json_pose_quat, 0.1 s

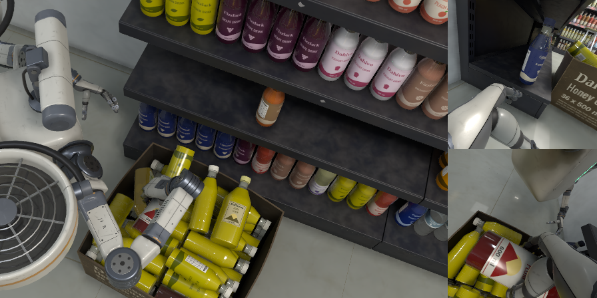R 238 -274 410, 4 -18 -98, -49 85 -17, 68, tips 15 1 125, 21 84 125, 4 84 125, -12 85 122, -27 85 109. L 224 252 136, -8 -81 -58, -99 12 -4, 96, tips 15 12 123, 21 -106 124, 4 -106 125, -13 -107 122, -28 -104 102. Camera -1 -782 1838, 30 38 -88, 89 -43 13
{"right": {"position": [0.238, -0.274, 0.410], "rotation": [0.003, 0.254, -0.963, 0.090], "gripper": 0.068, "thumb": [0.015, 0.001, 0.125], "index": [0.021, 0.084, 0.125], "middle": [0.004, 0.084, 0.125], "ring": [-0.012, 0.085, 0.122], "little": [-0.027, 0.085, 0.109]}, "left": {"position": [0.224, 0.252, 0.136], "rotation": [0.330, 0.582, -0.673, 0.315], "gripper": 0.096, "thumb": [0.015, 0.012, 0.123], "index": [0.021, -0.106, 0.124], "middle": [0.004, -0.106, 0.125], "ring": [-0.013, -0.107, 0.122], "little": [-0.028, -0.104, 0.102]}}

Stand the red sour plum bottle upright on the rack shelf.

{"right": {"position": [0.260, -0.259, 0.425], "rotation": [-0.066, 0.269, -0.960, 0.047], "gripper": 0.053, "thumb": [0.015, 0.047, 0.118], "index": [0.021, 0.057, 0.120], "middle": [0.004, 0.070, 0.122], "ring": [-0.012, 0.076, 0.121], "little": [-0.027, 0.083, 0.109]}}
